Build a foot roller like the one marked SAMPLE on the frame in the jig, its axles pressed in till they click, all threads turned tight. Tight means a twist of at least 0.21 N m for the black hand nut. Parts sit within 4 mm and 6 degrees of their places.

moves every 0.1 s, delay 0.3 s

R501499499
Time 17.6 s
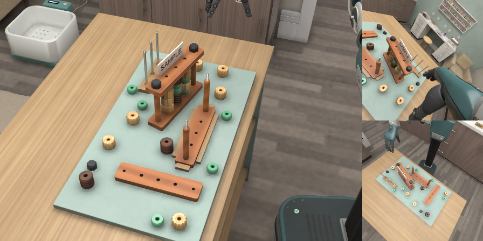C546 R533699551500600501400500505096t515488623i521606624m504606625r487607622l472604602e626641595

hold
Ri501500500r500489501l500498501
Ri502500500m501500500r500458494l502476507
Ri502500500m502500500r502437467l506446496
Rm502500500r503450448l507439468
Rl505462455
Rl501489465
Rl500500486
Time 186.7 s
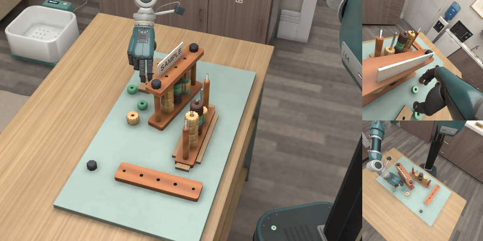C546 R470734522500600500493500400052t515513624i524581625m506581626r490540566l479539559e545661570

R500525490500487500500
R503514496500492501500
R503505498
hold
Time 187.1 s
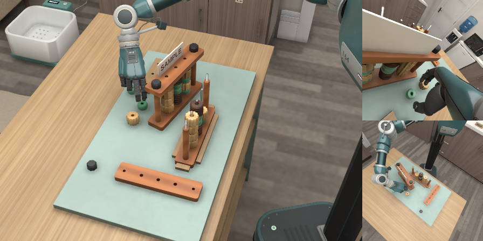C546 R464744514500600501519501402052t515513624i524581625m506581626r490540566l479539559e532669554

hold
hold
hold
hold
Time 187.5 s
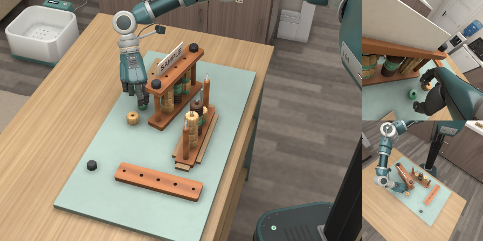C546 R464747513499600500523501403052t515513624i524581625m506581626r490540566l479539559e530672551

R502498500
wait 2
R502499499
hold
R502501499t500503500i500497500m500496499
R503509500501500500500t500505500i500495500m500494499
R504517500t500505500
R504520500t500504500i500495500m500495500
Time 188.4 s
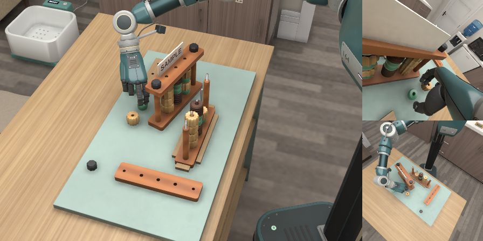C546 R465747514499600500523501403052t515513624i524581625m506581626r490540566l479539559e531672551

R502517499t500504500i500495500m500496500
R502514499t500504500i500495500m500496500e497507490
R501511499t500504500i500495500m500496500e496505490
R501506499t500505500i500495500m500496500
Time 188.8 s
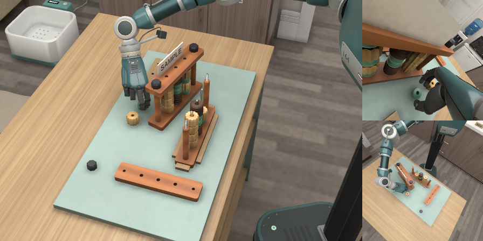C546 R465753514499600501523501403042t515518625i524575625m506574625r490540566l479539559e530675550

Rt500505500i500495500m500496500
R502499500t500505500i500495500m500496500
Rt500500499i499500500m501496500
Rt500504499i499499500m500499500
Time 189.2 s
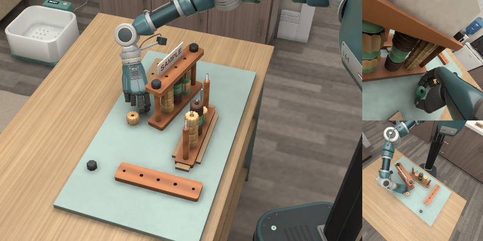C546 R465758514499600501523501403031t515523625i524569625m506569625r490540566l479539559e530677547

Rt501509498i499497499m500498499r500500498l500501498
Rt501512498i499495499m500497499r500500497l501500497
R502498499t501509499i500496499m500497499l501500497
R502490499500502500500i500495499r500500497l501501497
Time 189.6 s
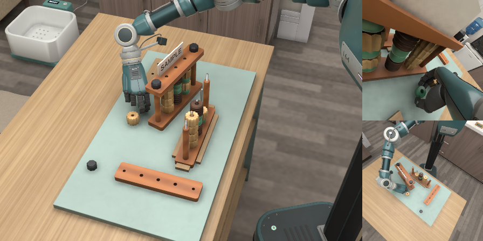C546 R465758514499600501523501403029t515523624i524567626m506567625r490540566l479539559e530677547

R502480499500504500500t500509498m500496498r500500497l501500498
R502470499500509500500l500500498
R502464499500514500500r499500497l500500498
R503460499500518500500l500500498
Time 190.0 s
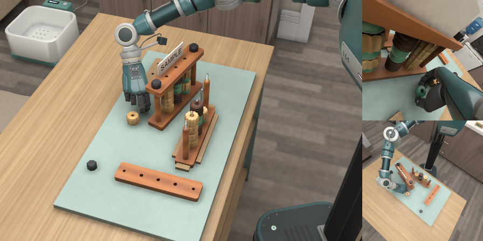C546 R465757514499600501523501403027t515525625i524567626m506567625r491540562l479539556e530676548

R503459498500519500500t501510498r500501497l500501498e514476525
R503459497500519500500r500501498l500501498e514476522
R504459497499519500500e516478521
R506459497499519500500m500495499r500501499l500501499
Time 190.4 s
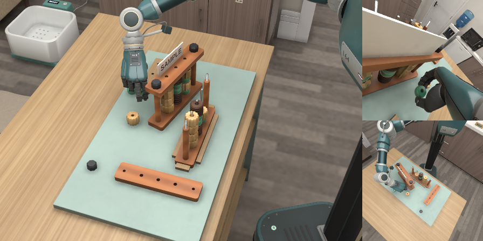C546 R466743514500600501505501400027t515525624i524567626m506567625r490540559l479540553e535669559

R507459497500519500500i499494499
R508459496500518500500t501511497r500501499
R510460495500518500500t501512497i499494498r499501499
R513461494500519500500
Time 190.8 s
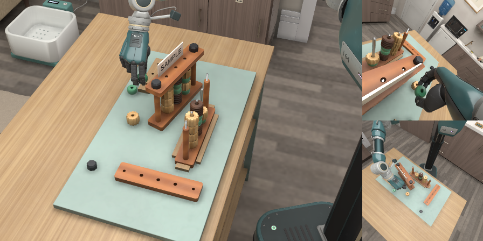C546 R467727513500600501477501403026t515525624i524567626m506567625r490541557l478541551e542659568

R517463493500519500500
R523469490500519499500
R528476487500519499500
R533490485500519499500
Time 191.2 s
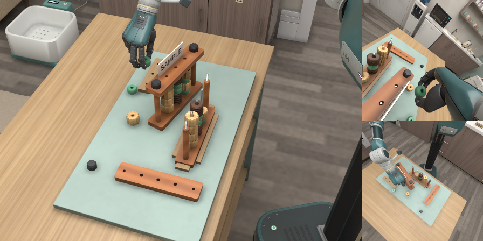C546 R471710511499600501452501412026t515526624i524567625m506567625r490542556l478541551e550652575

R536503484500519500500e518496510
R536513485500519500500e513500507
R534516485500519500500
R533520485500519499500
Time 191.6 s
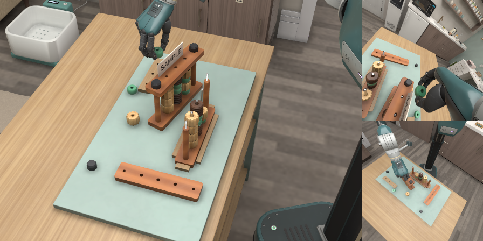C546 R481701507500600501430501428026t515526624i524567625m506567625r490542556l478541551e557649580

R533520485500519499500t502511498m499494498r500501500
R533520485500519500500
R532519485500519500500
R528517487500517500500
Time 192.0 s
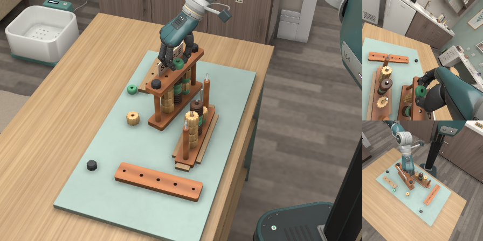C546 R495708501500600501414500450026t515526624i524567625m506567625r490542556l478541551e561650582

R523513489500513500500
R514508493500508500500
R506502497
hold
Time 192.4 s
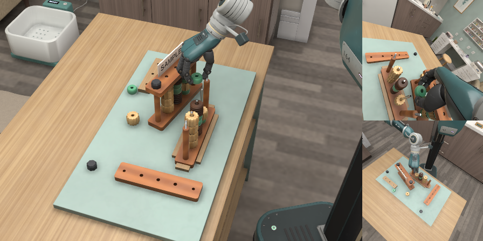C546 R508715496500600500404500474026t516525625i524567625m505567625r490543556l478541551e557652580

Rt500512497
hold
hold
R501501499
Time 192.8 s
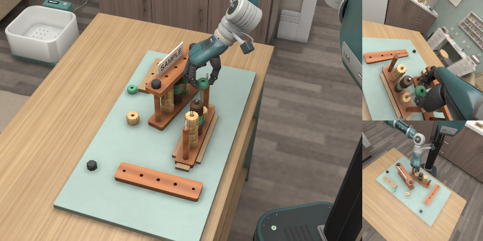C546 R511717494500600500402500481026t516525625i524567625m505567625r490543556l478541551e555653578

R500503500
R500505500
R500505500
R501505499
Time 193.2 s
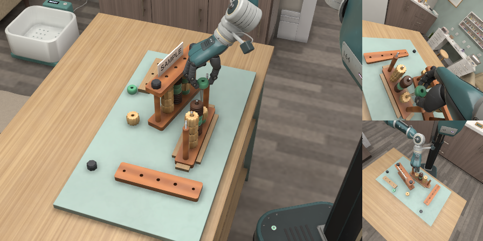C546 R511718494500600500402500481026t516526624i524567625m505567625r490543556l478541551e555653578

R501505499
R501506499500500501500
R501506499t499511498
R502504500
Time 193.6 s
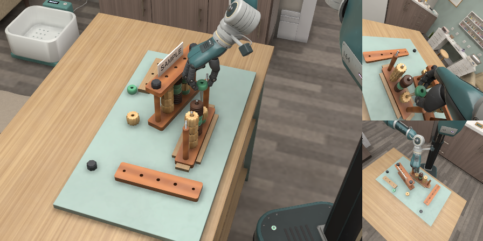C546 R510720494500600500402500481026t516526624i524567625m505567625r490543556l478541551e554654578

R501502500
hold
R501500499
hold
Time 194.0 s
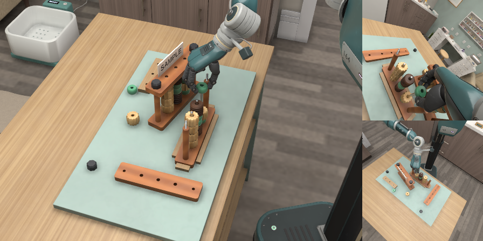C546 R510722494499600500402499480026t515525625i524566625m505567625r490543556l478541551e554655578

R501505499
R502518499e497504497
R502530499e495508496
R501532499e494509495
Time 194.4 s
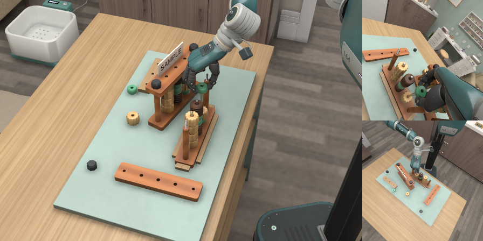C546 R510722494499600500402499481026t515525625i524566625m505567625r490543556l478541551e554655578

R501529499
R501523499
R502516499
R501508499
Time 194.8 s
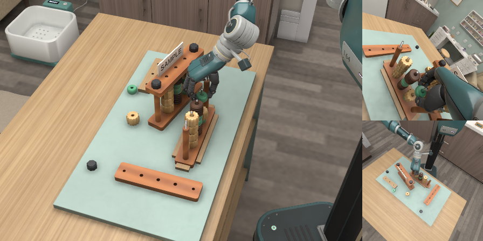C546 R510733494499600500402499481026t515525625i524566625m505567625r490543556l478541551e552658576

hold
hold
Rt501512497i499495499
Rt501507498i499497499m500497498
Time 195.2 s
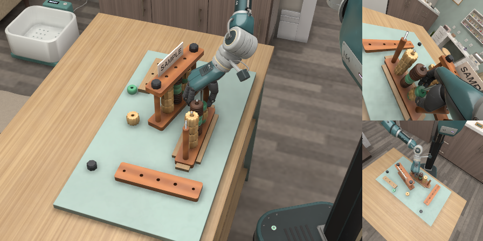C546 R510740494499600500402499480026t514525625i524566625m505567625r490543556l478541551e550661575

Rt500501500i500499500m500499500
Rt500499500i500501500m500501500
Rt500499500i500502500m500502500
Rt500498500i500502500m500502500
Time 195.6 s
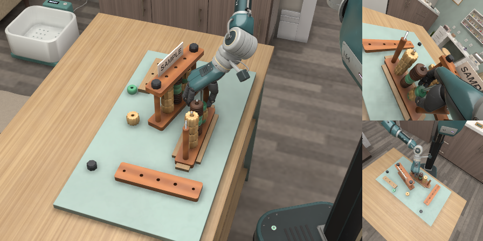C546 R510740494499600500402499480027t515525625i524567625m505567625r490543556l478541551e550661575

Rt500498500i500503500m500503500
Rt500495500i500505500m500505500r500499502l500499501
Rr500497504l501497503
Rt500498500m501503500r500497505l501498505
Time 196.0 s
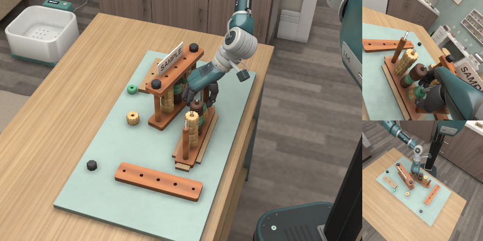C546 R510740494499600500402499480031t514523625i524569625m505569625r490543556l478541551e550661575

Rr500499506
R502498500t501500500i499501500r500500504
R502493500r500501503l500500502
R501489499r500500502
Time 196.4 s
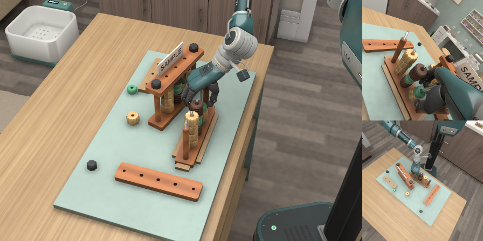C546 R510740494499600500402499480040t514519625i524573625m506574625r490540561l479539555e550661575

R501487498r500500502l500500502
R501489499
Rr500500501l501500502
R501498499
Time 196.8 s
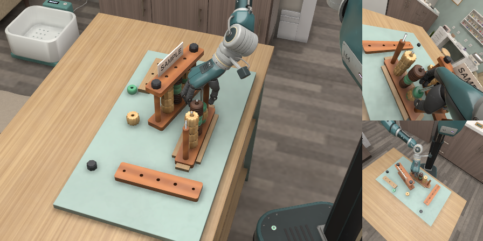C546 R510737494499600500402499481040t515519625i523574625m506574625r490540565l478539558e551660575

hold
hold
R500488499500495500500t500496500i500504500m500504500
R498475499500490500500t500490500i500510500m500510500
R494465500500486500500
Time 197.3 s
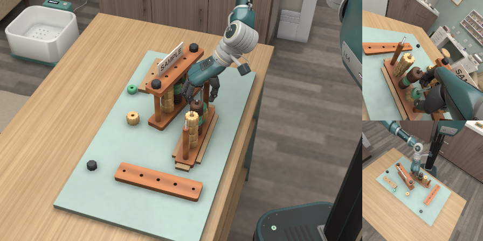C546 R510735494499600500402499480040t515519625i523574625m506574625r490540566l479539560e551659576

R490461500500483500500
R482461501500482500500
R476464501500482500500
R470468501500481500500
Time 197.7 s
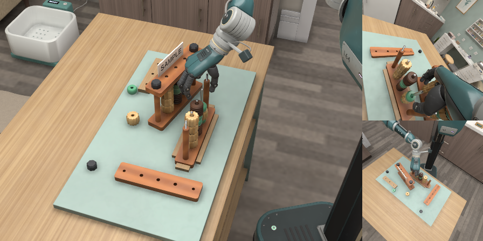C546 R509725494499600500406499466057t515510625i523583625m506583625r490540566l479539560e555656579

R467472501500481500500e495486496
R464477502500482500500
R461480502500482500500
R460485503500481500500
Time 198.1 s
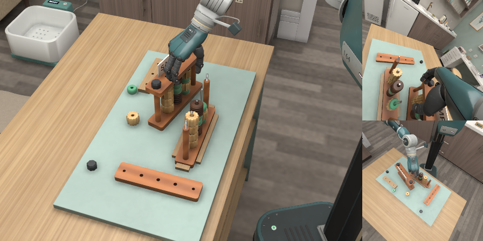C546 R498710495499600501418500442059t515509625i523584625m506584625r490540566l479539560e558651580

R459490502500481501500
R460500502500482501500
R462511502500482500500
R468523502500481500500
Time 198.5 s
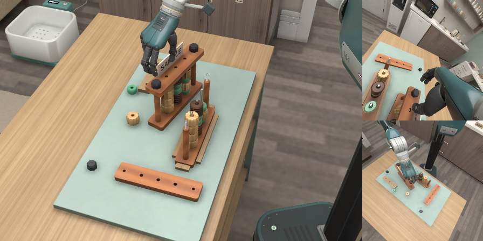C546 R481703497500600501436500423059t515509625i523584625m506584625r490540566l479539560e552646576

R475532501500481501500
R482538501500482501500e479519478
R488541501500482501500
R492542500500481501500
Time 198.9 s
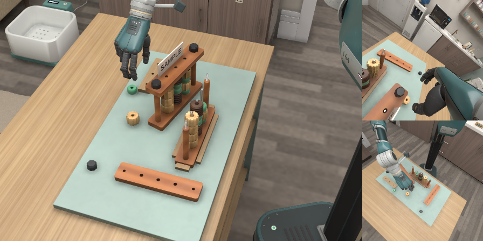C546 R465709498500600501459501409059t515509625i523584625m506584625r490540566l479539560e541649567

R494543500500481501500
R496542499500482501500
R499540499500484501500e486524473
R500534499500486500500e488520472
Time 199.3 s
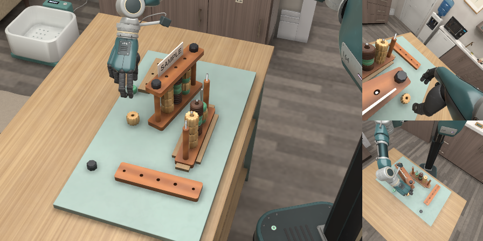C546 R460726498500600500484500401059t515509625i523584625m506584625r490540566l479539560e533658558

R501526500500489500500
R502515499501493501500
R502505500
hold
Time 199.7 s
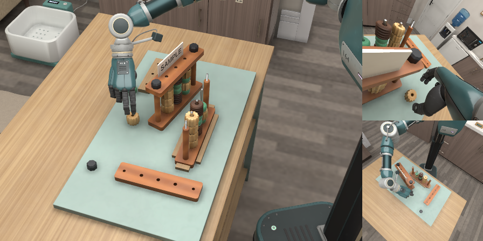C546 R458742498500600500507500400059t515509625i523584625m506584625r490540566l479539560e527668547

hold
R501499499
hold
R501501499t500504500i500497500m500497500
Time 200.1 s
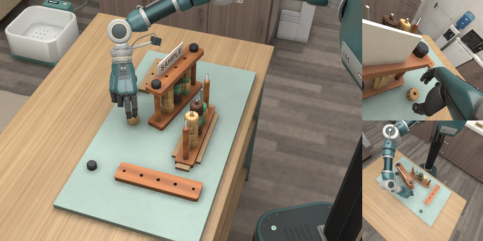C546 R459744499499600501511501401059t515509625i523584625m506584625r490540566l479539560e527671544

R502508499t500506500i500495500m500495500
R502517499i500495500m500495500
R502520499t500504500i500495500m500495500
R502518499t500504500i500495500m500495500
R502514500t500504500i500495500m500495500
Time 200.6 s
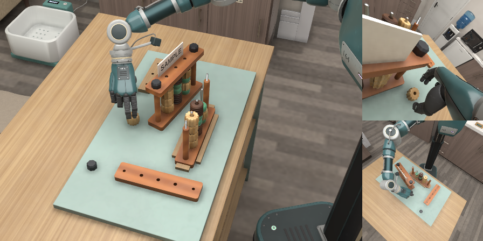C546 R458746498499600501511501401054t515512625i523581625m506581625r490540566l479539560e526672544

R502511499500500500500t500504500i500496500m500495500
R502506499t500504500i500496500m500495500
Rt500505499i500496500m500495500
Rt500505499i500496500m500495500
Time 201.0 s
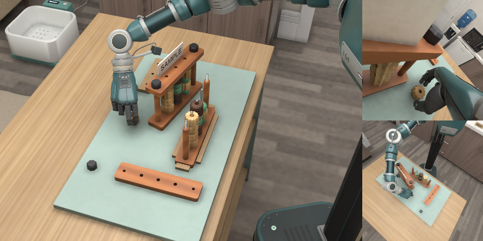C546 R458754499499600501511501401042t515517625i523575625m506575625r490540566l479539560e526676541

Rt499500500i500496500m500499500
Rt500504499i500499499m500498499
R502497499t501509498i500498499m500497498r500500498l500500498
R502490499500502500500t501514497i500497499m500495498r500500497l500500497
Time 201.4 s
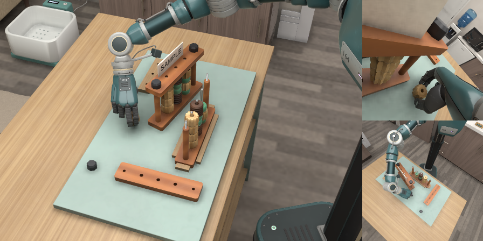C546 R458755498500600501511501401034t515521624i523571625m506570626r490540566l479539560e526677539

R502481499500504500500t501512498i500495499l501500497
R502471500500509500500r500500497l501501497e504481520
R502465500500513500500t501510498i499495499r500500497e507476525
R503460499500517500500m500494498l500500498
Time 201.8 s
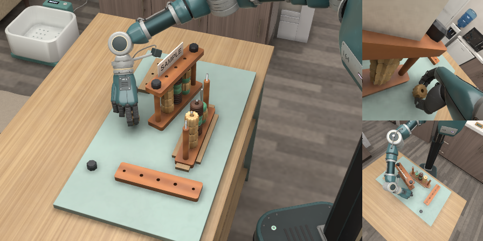C546 R459754498500600501510501400033t515522624i524571625m506570625r490540564l479539558e526677541

R504459498500518500500r500500497l500500498
R504458499500518500500
R505458499499518500500r500501497l500501498
R506458499499519500500e512472519
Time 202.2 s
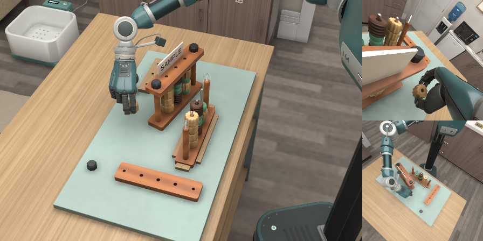C546 R459741499500600501492501400033t516523624i524571625m506570625r490540561l479540555e529667551

R508458498500519500500e512472517
R510458498500518500500t500510498r500501498l500501499
R512460498500518499500
R515460498500519499500
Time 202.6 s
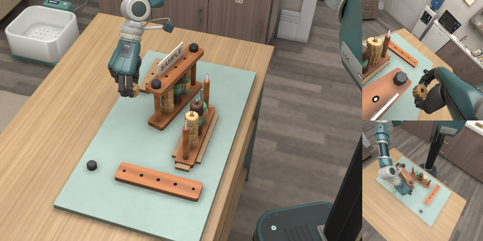C546 R461724498499600500466500406033t516523624i524571625m506570625r490541558l479540552e535657561

R520463498500519500500r499501499l500501499
R528470497500519500500
R534479496500519499500
R538492496500519499500e519494514
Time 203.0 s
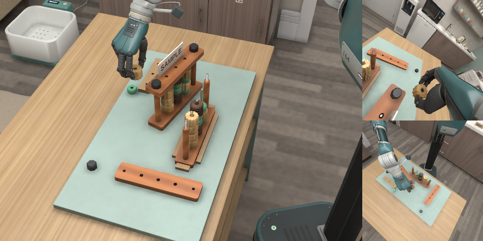C546 R465708498500600500443500418033t516523624i524571625m506570625r490542556l478541551e541647568

R540504496500518499500e518499513
R540514496500518499500e516503512
R538518496500519500500
R537519496500519500500
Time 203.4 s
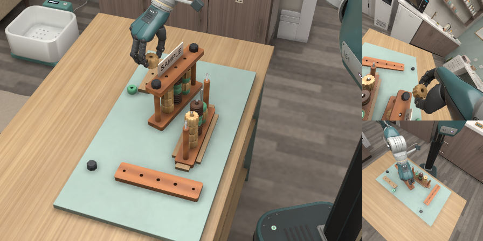C546 R478699497499600500423499437033t516523624i524571625m506570625r490542556l478542551e550643574

R537520495500519499500
R537520496500519499500
R535519496501518500500
R531516497501515500500
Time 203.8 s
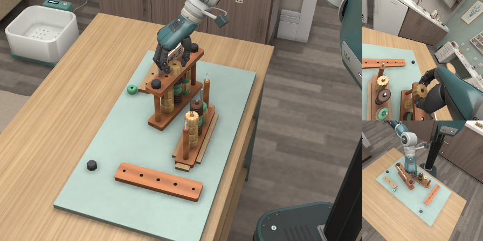C546 R493705496499600500409499459033t516523624i524571625m506570625r490542556l478542551e555645578

R525513497500512500500
R515507498500507499500
hold
R502500499
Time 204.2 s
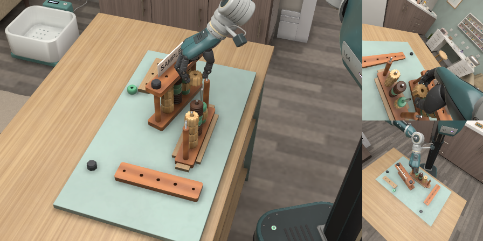C546 R507713495499600500401499483033t516523624i524571625m506570625r490542556l478542551e553648577

R501500499500500500500
hold
hold
R501500499
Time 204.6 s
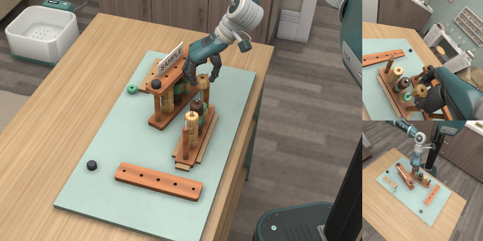C546 R511715494500600500401500489033t516523624i524571625m506570625r490542556l478542551e552649577

R501503499501500501500e500499501
R501505499e499498500
R501505499
R500505499
R501506500
R502506499
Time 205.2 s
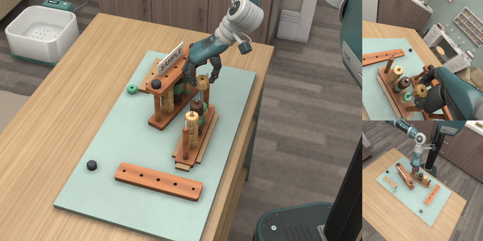C546 R511717494499600500401499489033t516523624i524571625m506570625r490542556l478542551e551648576

R502505499
R501504499
hold
hold
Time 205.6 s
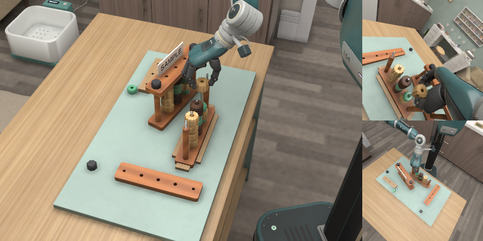C546 R510719494499600501401499489033t516523624i524571625m506570625r490542556l478542551e551649576

hold
R501511499
R501522499
R502526499
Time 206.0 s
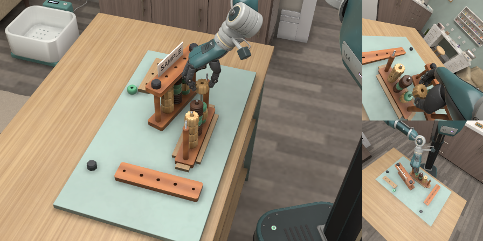C546 R510720494499600501401499489033t516523624i524571625m506570625r490542556l478542551e551650576

R501522499
R502519499
R502515499
R501508499
